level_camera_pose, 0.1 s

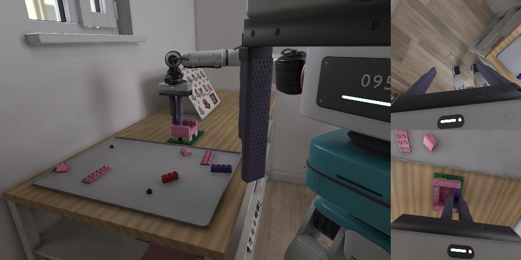R -87 315 976, 0 100 0, -93 -1 36, 14. L 89 122 158, 0 100 0, -48 0 88, 128. Base. Camera 386, -1 34 94, 100 3 0
R478579494500600500407499536014 L522531290500600500452500588128 B500500500

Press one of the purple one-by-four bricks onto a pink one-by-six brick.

R478582494500600500407500536001
